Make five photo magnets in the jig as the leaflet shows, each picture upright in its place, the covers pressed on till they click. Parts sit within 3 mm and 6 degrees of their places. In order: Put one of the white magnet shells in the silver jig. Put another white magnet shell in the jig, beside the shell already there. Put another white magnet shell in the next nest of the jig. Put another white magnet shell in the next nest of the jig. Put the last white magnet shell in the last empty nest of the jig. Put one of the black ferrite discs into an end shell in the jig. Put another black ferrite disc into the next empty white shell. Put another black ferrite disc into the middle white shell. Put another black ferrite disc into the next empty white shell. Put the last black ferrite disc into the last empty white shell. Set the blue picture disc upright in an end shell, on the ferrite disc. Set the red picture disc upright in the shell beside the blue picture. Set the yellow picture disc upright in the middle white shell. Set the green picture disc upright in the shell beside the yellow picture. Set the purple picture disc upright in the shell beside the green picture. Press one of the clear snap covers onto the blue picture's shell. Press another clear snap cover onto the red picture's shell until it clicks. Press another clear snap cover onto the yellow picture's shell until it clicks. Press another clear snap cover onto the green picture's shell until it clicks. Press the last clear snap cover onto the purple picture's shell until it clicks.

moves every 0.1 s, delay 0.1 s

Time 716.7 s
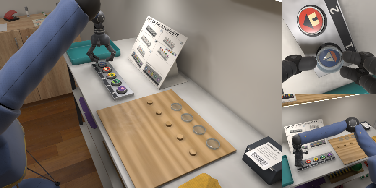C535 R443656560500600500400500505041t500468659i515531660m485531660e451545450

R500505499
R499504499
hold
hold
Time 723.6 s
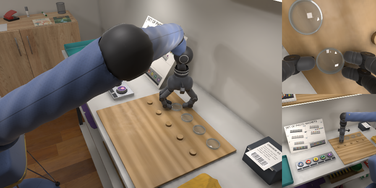C535 R543663457499600500400499508046t500465658i515534660m485534660e492549362

hold
Rt500504500i500495500m500495500
Rt500501500i500499500m500500499
Rt500503499i500498499m500499499
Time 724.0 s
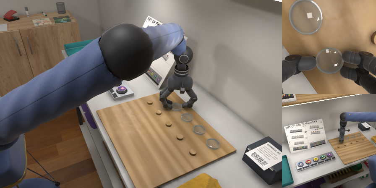C535 R543662457500600500400500508042t500467659i515531661m485531660e492549362

Rt500504499m500498499
Ri500497498
Rt500504499
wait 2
R498490501
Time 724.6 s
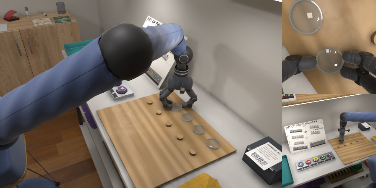C535 R544662457500600500400500508041t500468659i515531660m485531660e492549362

R497481502t500505498i500496498m500496499
R488474509
R477473518
R467478527
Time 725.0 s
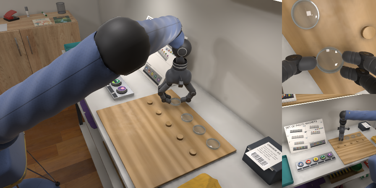C535 R540654460500600501400500508041t500468659i515531660m485531660e490546363

R461485533e493491521
R459493534
R458496535500499500500
R458498535
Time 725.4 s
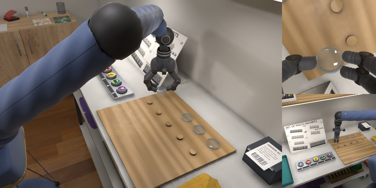C535 R524649474500600500400500508041t500468659i515531660m485531660e486541371

R459499536e496499527
R458499537
R458498537
R458499537
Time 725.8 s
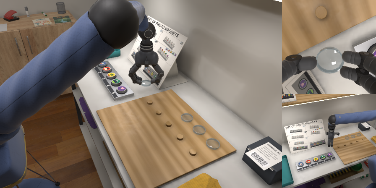C535 R506649490501600500400501507041t500468659i515531660m485531660e484540382

R459499536500499501500e492501532
R459499536e490500533
R458498537e491501534
R460498537501499500500e491503534
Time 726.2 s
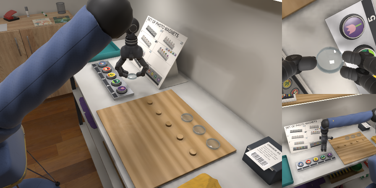C535 R488649507500600499400500506041t500468659i515531660m485531660e480539397

R460499538e489504535
R459500538e487504536
R460499537e485504536
R460499537e483505537
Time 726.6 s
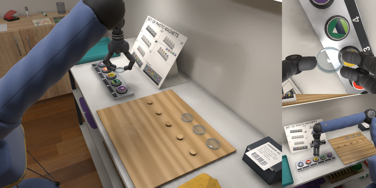C535 R471649524500600500400500505041t500468659i515531660m485531660e474539413

R461501537e483506537
R465505534500499500500
R471509528
R482512517
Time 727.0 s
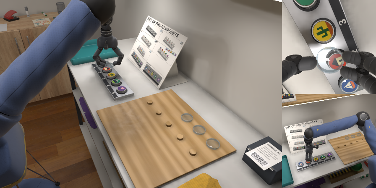C535 R455651539500600499400500505041t500468659i515531660m485531660e466541429

R492512507
R497508502
hold
R499498499501500500500
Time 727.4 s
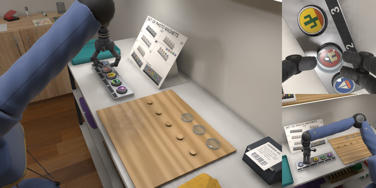C535 R452656543500600499400500504041t500468659i515531660m485531660e465545435

hold
R499500500
R499502500
R499504500
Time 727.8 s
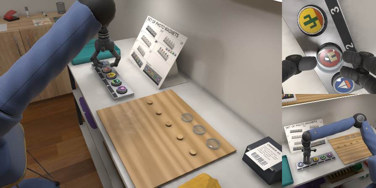C535 R452656542500600500400500504041t500468659i515531660m485531660e465545434

R499504500
R498504500
hold
R499500500
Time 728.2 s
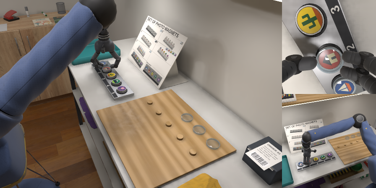C535 R451658542500600500400500505041t500468659i515531660m485531660e466546435

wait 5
R499499499
Rt500506497i500495499
hold
hold
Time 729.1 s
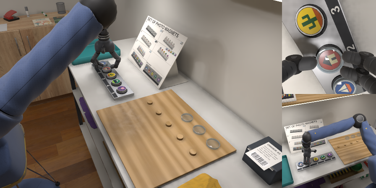C535 R452658542500600500400500504041t500468659i515531660m485531660e466546435

R499504500t500508497i500494498m500494498
R499509500i500493498
R499510500
R499511500
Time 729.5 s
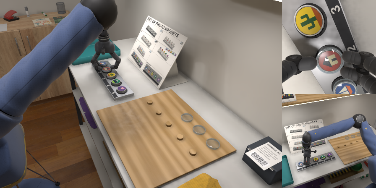C535 R452659542500600500400500505041t500468658i515532660m485532660e467547435

R499511500
R499510500
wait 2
R499504500
R498500500t500506499i500494498m500495499e497498501
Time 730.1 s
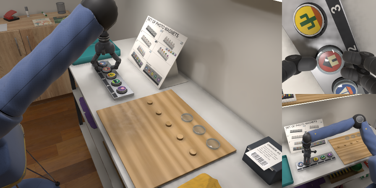C535 R452660542500600500400500505042t500468657i515532660m485532659e467548435

R498500500t500502500i500498500m500498500
R498500500t500499500i500501500m500501500
Rt500498500i500502500m500502500
hold
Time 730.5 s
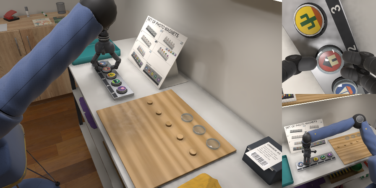C535 R452660542500600500400500505042t500468657i515532660m485532660e466547435

R499500500
R499498500
R499491500
R501483498t500499500
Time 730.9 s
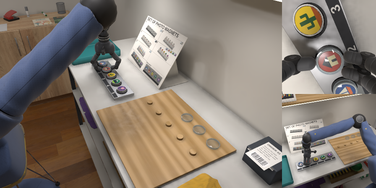C535 R452660542500600500400500504045t500466657i515534660m485533659e466547435

R510477489
R520477479t500499501
R529483470t500499501
R534491465e517494466
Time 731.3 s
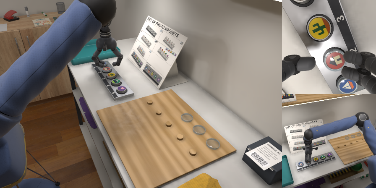C535 R456651537500600500400500505046t500465657i515534660m485534659e467542428

R536496463e517496464
R536498463e517498465
R535499463e516500466
R535499463499501500500e515500466
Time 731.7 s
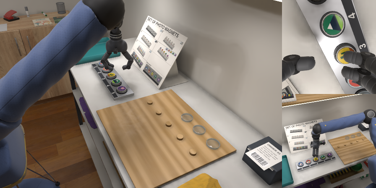C535 R472649521500600501400500504046t500465658i515534660m485534659e475540412

R536499463e514501467
R536499463e512501467
R535500463e511502467
R536499463e509502468
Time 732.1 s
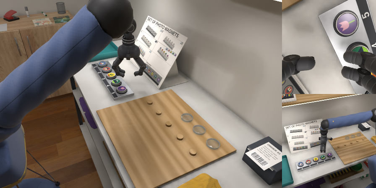C535 R488649504499600500400499505046t500465658i515534660m485534659e481539395

R536498463500501499500e508502469
R536499463e507502470
R536498463
R536499463
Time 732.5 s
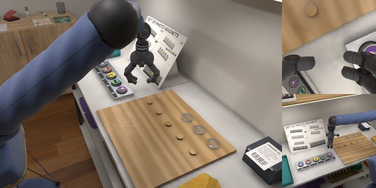C535 R505649487500600501400500506046t500465658i515534660m485534659e484540380

R536499463
R535499464499501499500e503502477
R535499464e502501479
R535498464e503503479
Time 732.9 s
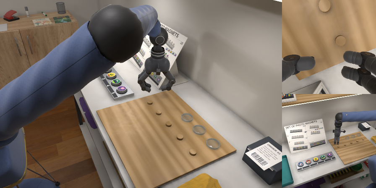C535 R521649470500600501400500506046t500465658i515534660m485534659e486541367

R536498462e503505479
R536499462e503506481
R536501463e504507483
R534504465e505507486
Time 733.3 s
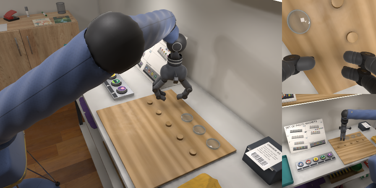C535 R538649453500600500400500507046t500465658i515534660m485534659e487542356

R530510469499501499500e506510488
R524515475e507513491
R514516486e507512495
R505513494e506510498
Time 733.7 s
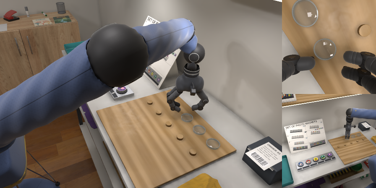C535 R551654440500600500400500507046t500465658i515534660m485534659e489546350

R499506500e504506500
R498501501500500500500e503504501
hold
hold
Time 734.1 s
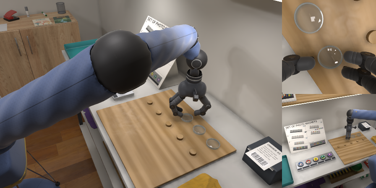C535 R553658438500600500400500507046t500465658i515534660m485534659e490548349

R499505500
R499510501
R499509501
R499505501
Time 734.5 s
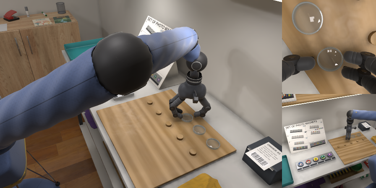C535 R553661438500600500400500507046t500465658i515534660m485534659e491549349

R498502500
hold
hold
Rt500503501i500496500m500496501
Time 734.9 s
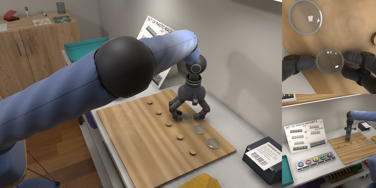C535 R553663438500600500400500507046t500465658i515534660m485534659e492550349

Rt500504501i500495500
Rt500503500i500495500m500495500
Ri500499500m500499500
Rt500503499i500499499m500499499
Rt500505498i500498499m500498499
hold
Ri500497499m500497499
hold
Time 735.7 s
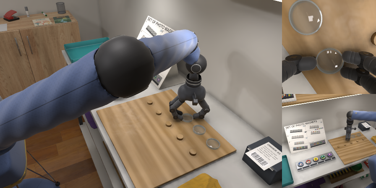C535 R553663438500600500400500507041t500467658i515531660m485531660e491550349

hold
R499490501
R497481502
R488473510
R478472519e492486511
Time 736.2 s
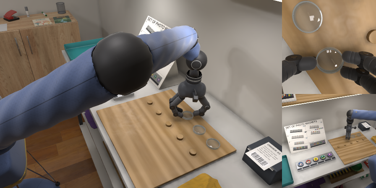C535 R552658439500600500400500508041t500468659i515531660m485531660e490549349

R468478529t500505499i500496499m500496499e493487516
R462485535e496492518
R459493537e498495520
R459496538
